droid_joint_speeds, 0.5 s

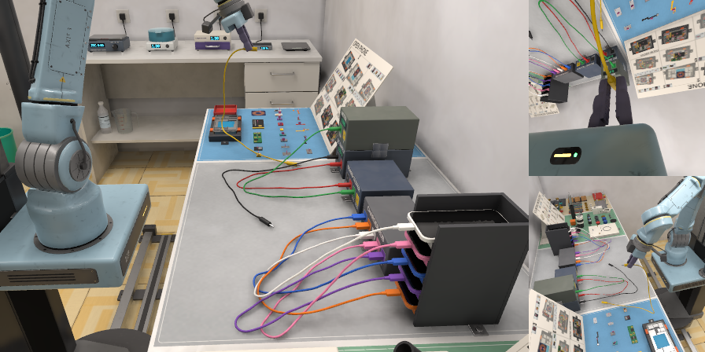R joints -74 20 -38 86 -28 73 33, 467 336 320, 42 -8 -90, 19 98 0, 9. Torso joints 489. Base. Camera 461 -761 532, 4 87 -48, 100 -4 0

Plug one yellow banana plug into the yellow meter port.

[0.32, -0.17, 0.02, 0.45, 0.21, -0.57, -0.30, 1.00, 0.000, 0.000, 0.000, 0.000]
